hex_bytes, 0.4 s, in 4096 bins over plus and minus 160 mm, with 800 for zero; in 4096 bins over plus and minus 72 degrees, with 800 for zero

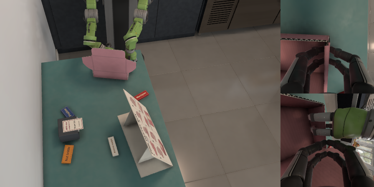R -75 1307 1231, 79 59 -18, 59 -81 -5, 0, tips 18 -7 144, 18 5 144, -18 6 144, -18 -6 144. L -22 1393 1286, -4 100 0, 100 4 -7, 3, tips 19 10 141, 18 -10 142, -18 -10 143, -18 9 141. Base. Camera 1428, 3 80 60, 100 -4 0

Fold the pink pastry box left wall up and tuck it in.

8148E1A817517DA805F588007DC80D80083981780083B80E8007C480E800800800800800800FF4800800800800800800800800800800800800800800800
